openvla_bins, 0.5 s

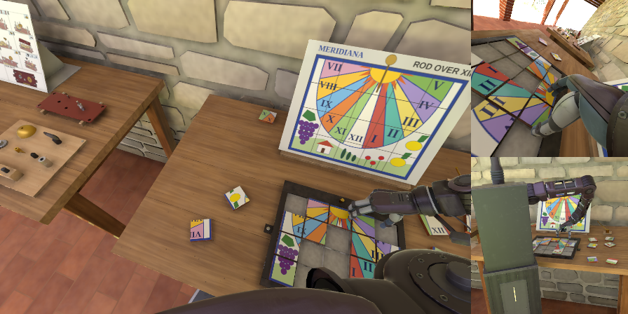R 341 161 546, -12 63 77, -94 -32 11, 69, tips 13 -1 105, 20 81 106, 6 80 106, -8 34 55, -18 33 50. Base. Camera 1432, 0 -56 -83

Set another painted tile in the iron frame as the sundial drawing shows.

77 81 118 140 157 136 238 128 128 128 128 128 128 128 128 128 128 127 129 128 128 128 128 128 128
